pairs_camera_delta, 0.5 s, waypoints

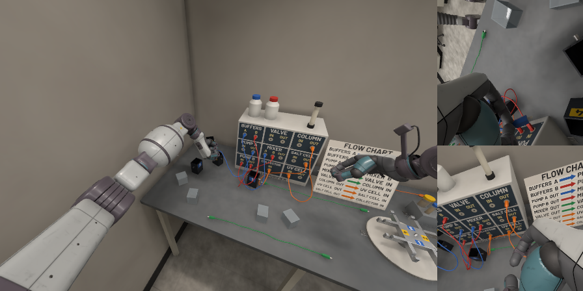R 386 102 549, -74 46 50, 51 -10 85, 6, tips 24 39 133, 26 77 135, 9 54 93. L 1 31 903, 73 9 68, -16 -94 29, 0, tips 26 -48 134, 28 -64 136, 9 -56 78. Base. Camera 1537, 0 -82 -58

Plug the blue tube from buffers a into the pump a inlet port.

R: position x=+0 y=+0 z=+0 rotation rx=+0.0 ry=+0.0 rz=+0.0 grip=+1 thumb thumb_x=+0 thumb_y=+0 thumb_z=+0 index index_x=+0 index_y=+0 index_z=+0 middle middle_x=+0 middle_y=+0 middle_z=+0 | L: position x=+39 y=+3 z=+23 rotation rx=+16.1 ry=+11.9 rz=+6.8 grip=+1 thumb thumb_x=+3 thumb_y=-25 thumb_z=-17 index index_x=+6 index_y=+23 index_z=-18 middle middle_x=+0 middle_y=+0 middle_z=+0 | base forward=+0 left=+0 turn_left=+0.0
